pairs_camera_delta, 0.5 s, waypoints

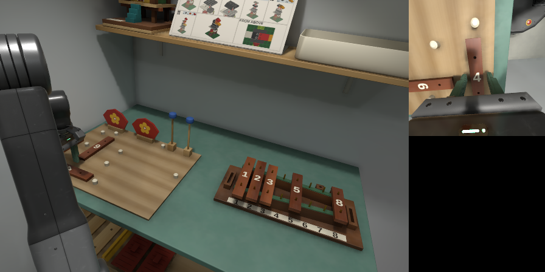R -467 94 853, -9 85 51, -38 45 -81, 46. Base. Camera 606, 9 -85 -51

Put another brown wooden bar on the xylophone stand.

position x=+0 y=+15 z=+11 | base forward=+0 left=+0 turn_left=+0.0
